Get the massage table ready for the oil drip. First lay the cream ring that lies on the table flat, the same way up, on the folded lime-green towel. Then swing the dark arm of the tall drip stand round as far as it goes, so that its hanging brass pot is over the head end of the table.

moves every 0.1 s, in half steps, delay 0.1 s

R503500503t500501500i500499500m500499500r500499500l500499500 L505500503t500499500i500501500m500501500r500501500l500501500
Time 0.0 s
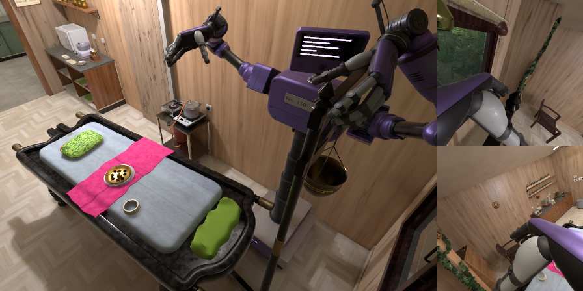C542 R460637577498546411400496500168t526482716i537682718m507683719r478684713l451681680e499676745 L587608430421562504501494600168t526518716i537318718m507317719r478316713l451319680e726647435

R501506506t500509501i500491501m500491500r500491500l500493504 L508488500496502499500t500491501i500509501m500509500r500509500l500506504
R500520510t500512501i500486501m500488500r500488500l500492504 L517474496490504494500t500488501i500514501m500512500r500512500l500508504
R497534515502502500500t500515501i500487500m500488500r500488500 L528460495486506491500t500485501i500513500m500512500r500512500
R494542518504502501500t500513500i500489500m500488500r500488500l501493504 L536452497481508488500t500487500i500511500m500512500r500512500
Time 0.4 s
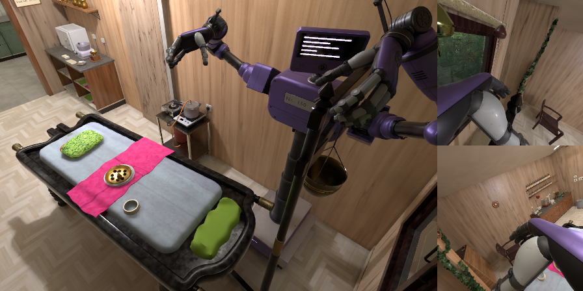C542 R460642577497546411400496501149t527494718i537668720m507671719r478672713l452669686e497681745 L590604428424565503504500600149t527506718i537332719m507329719r478328713l451327684e727645436

R492554518506502501500t500513500i500488500m500488500r500488500l500491504 L547446499476510487500t500487500i500512500m500512500r500512500
R490564519506502499500t500513500i500487500m500488500r500488500l500489504 L558444502476512487500t500487500i500512500m500512500r500512500l500502501
R488568517506502499500t500513500i500488500m500488500r500488500l500491503 L562450508478514487500t500487500i500512500m500512500r500512500
R486568518508502498500t500512500i500488500m500488500r500488500l500489502 L555464515481512488500t500488500i500512500m500512500r500512500
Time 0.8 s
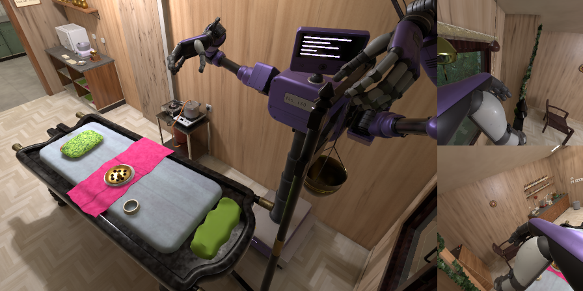C542 R457653580495548413400495502121t526509718i537654719m507658719r478658713l453657691e490694742 L600595428431573499514514598121t527491718i537345719m507342719r478341713l451329685e729641439

R485568514510502500500t500510500i500488500m500488500r500488500l499491499 L551472523483512490500t500490500i500512500m500512500r500512500l501505502
R482574512510502500500t500510500i500488500m500488500r500488500e482548478 L553480530483512490500t500490500i500512500m500512500r500512500l501512505e493504496
R480582511510502500500t500510500i500488500m500488500r500488500e492552483 L558482535483514490500t500491500i500512500m500512500r500512500l501519506e512504499
R478588510510502500500t500510500i500488500m500488500r500488500l499494499 L559488541485518487500t500491500i500512500m500512500r500512500l500523504
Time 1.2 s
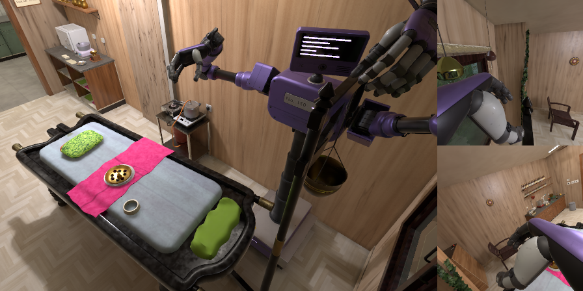C542 R452670583493552415400494505088t526524718i537637719m507640719r478641713l452645691e476726725 L613590433439579495527527593089t527476718i537363719m507360719r478359713l452342690e736639442

R473590507512504499500t500509500i500488500m500488500r500488500l500487500 L565492548484522485500t500492500i500512500m500512500r500512500
R468596504514504499500t500509500i500488500m500488500r500488500l500487500 L566496550486522485500t500492500i500512500m500512500r500512500l500510500
R465596498512504499500t500509500i500488500m500488500r500488500l500488500 L562498545488522486500t500492500i500512500m500512500r500512500l500510500e521504503
R460596497512506499500t500509500i500495500m500489500r500489500l500489500 L557496540490522486500t500491500i500505500m500511500r500511500l500511500e529500509
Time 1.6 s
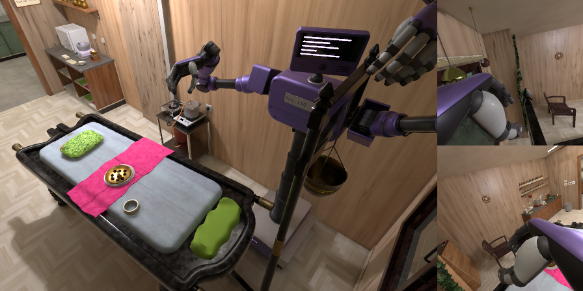C542 R445688584491556418400494506064t527534718i537623719m507627719r478627713l452631691e476743719 L626589441446584495542533585066t527467718i537376719m507374719r478373713l452359691e741639443

R458594498513506501500t500510500i500496500m500495500r500495500l500495500 L551494533491520490500t500491500i500505500m500505500r500505500l500510500e517504504
R456592496513508501500t500499500m500499500r500497500l500495500 L543494526494518491500t500490500m500504500r500503500l500510500e503508495
R453592493510508500500t500508498i500492499m500497499l500498500 L535496518497514495500t500496499i500505499l500510500
R450590488510508500500t500504500i500499500m500498500 L523496511499508496500t499500500i500501500l500501500
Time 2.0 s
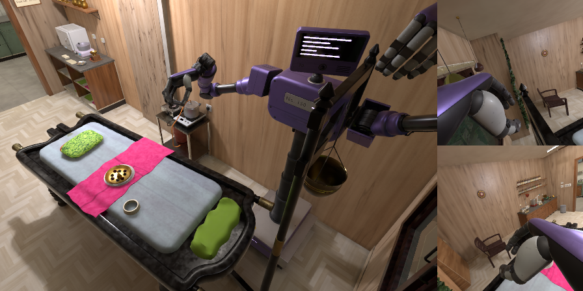C542 R434711582488562423401493510050t527542717i537616719m507619719r478619713l452622691e483762717 L637589448452588496557535574046t527455718i537384719m507383719r478381713l452376692e749638446

R448592488511508502500t500510498i500496499m500498499e509520496 L512498505500504498500t500497500i500502500r500501500l500503500
R444588489509508502500t500498501i500503500m500500501e505522488 Lt501487498i500506499m500503499
R443586487509508502500t500499500e501516487 Lt500499500i500499500m499500500
R443586485508508500500t500498501e497508488 Lt499502500m500499500
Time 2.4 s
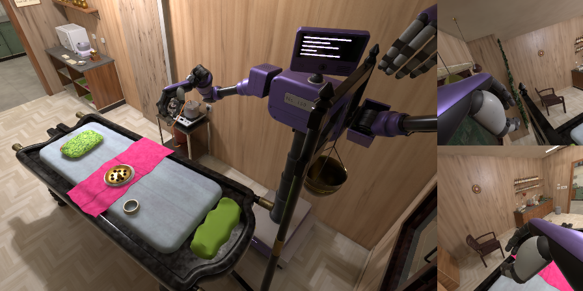C542 R423728580486567427401492512042t527548717i537615719m507617719r478618713l452622691e486768717 L638589448453588497559534573036t527448716i537388719m507384719r478382713l452378692e750639446

R442582483509508502500e493502487
R442584481509508502500e489502480
R439582480507508502500e485502473
R437580478507508502500
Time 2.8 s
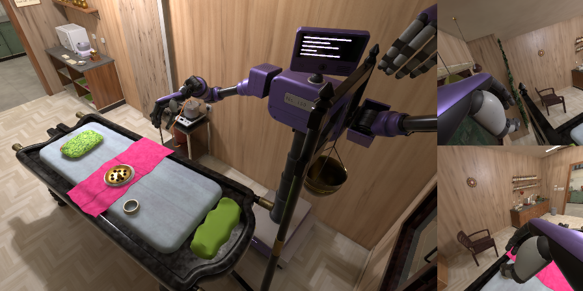C542 R408749574483573433402491515044t527547717i537617719m507617720r478618713l452622691e487770716 L638589448453588496559534573044t526453717i537383719m507383719r478382713l452378692e750638446

R435578479507508502500
R435576477507510504500
R435576477507510504500
R436574474507508504500
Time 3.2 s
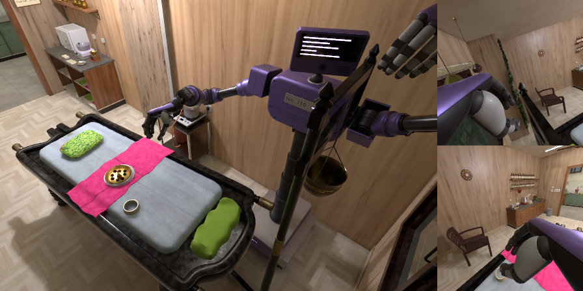C542 R393766568480577440402490519043t527547717i537617719m507617720r478618713l452622691e484772709 L638589448453588496559534573044t526453717i537383719m507383719r478382713l452378692e750639446

R436574472507508504500
R434572473505508505500e485532419
R433572471505508505500e487532415
R433572471506510507500e488534408
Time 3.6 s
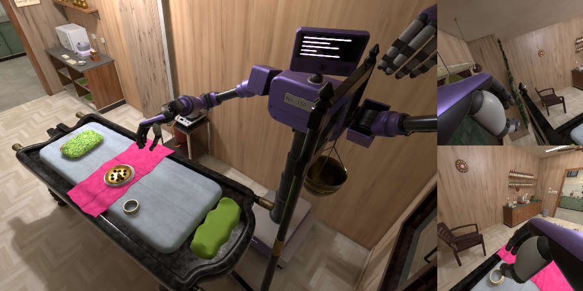C542 R380781563479581446403488521043t527547717i537617719m507617720r478618713l452622691e482775701 L638589448453588496559535573044t526453717i537383719m507383719r478382713l452378692e750639446

R435572469508510506500
R435572469508510506500
R432568467508510506500 L503496503
R434570467508510506500
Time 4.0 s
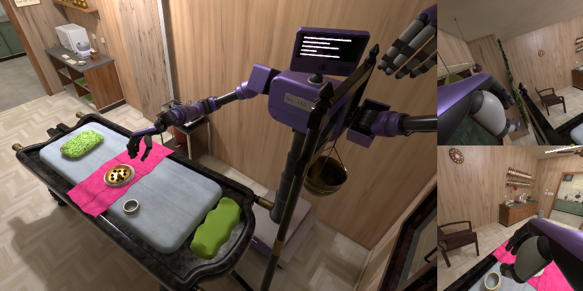C542 R365797555476585453404486524043t527547717i537617719m507617720r478618713l452622691e479779686 L638589448453588496559534573044t526453717i537383719m507383719r478382713l452378692e750639446

R436572466508510508500
R436572466508510508500e495510388
R437572468510510508500
R439570470510510508500
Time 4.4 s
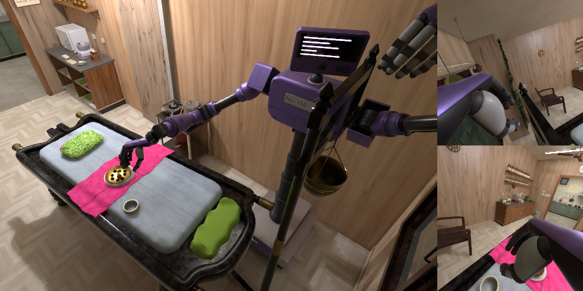C542 R348815547474589463405484527043t527547717i537617719m507617720r478618713l452622691e477780664 L638589448453588496559535573045t526453717i537383719m507383719r478382713l452378692e750638446

R443572469511510510500
R447568470511512510500
R453562474511512510500
R460554481511512510500
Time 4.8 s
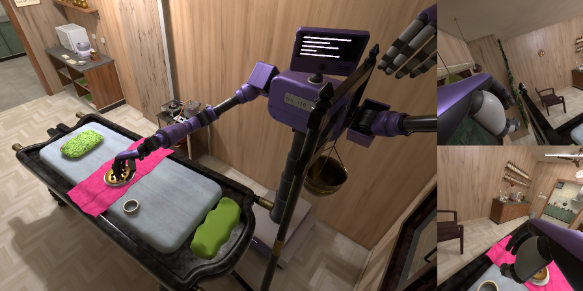C542 R337830541472592471406481530043t527547717i537617719m507617720r478618713l452622691e476779647 L638589448453588496559535573045t526453717i537383719m507383719r478382713l452378692e750638446

R470546487509510510500
R479538491509510510500
R488528495508508508500
R495516497506506507500
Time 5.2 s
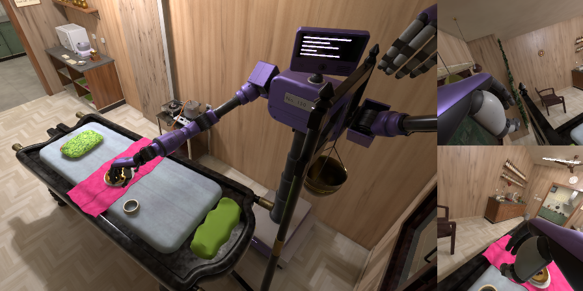C542 R329840538469593480408477533043t527547717i537617719m507617720r478618713l452622691e477775630 L638589448453588497559534573045t526453717i537383719m507383719r478382713l452378692e750638446

R500506502
R504500507501504504500
hold
hold
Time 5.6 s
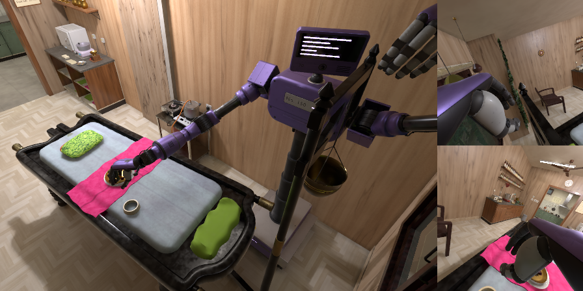C542 R328841537466593482410474535043t527547717i537617719m507617720r478618713l452622691e478773625 L638589448453588497559534573045t526453717i537383719m507383719r478382713l452378692e750638446

hold
hold
R503496505 L505498505
L506496507
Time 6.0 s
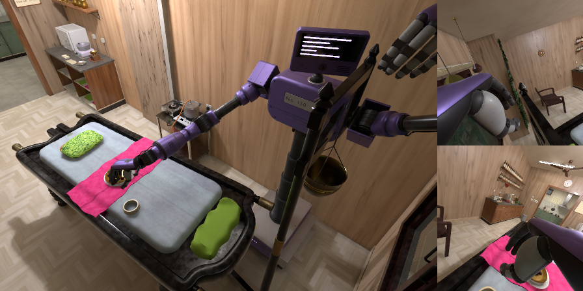C542 R328842537466592482410474535043t527547717i537617719m507617720r478618713l452622691e478773625 L638589448453588497559534573045t526453717i537383719m507383719r478382713l452378692e750638446

hold
hold
hold
hold
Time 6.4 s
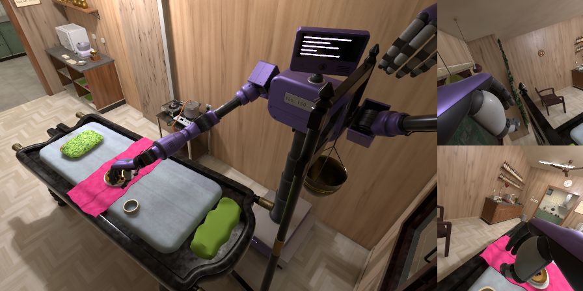C542 R328841537466592482410474535043t527547717i537617719m507617720r478618713l452622691e478773625 L638588448453588496559534573045t526453717i537383719m507383719r478382713l452378692e750638446

R505502503 L503504503e471512484
R505512505e506490441 L503514505e462526480
R503528505e510508438 L501528504e460542479
R505542503e511520436 L500540502e460552479
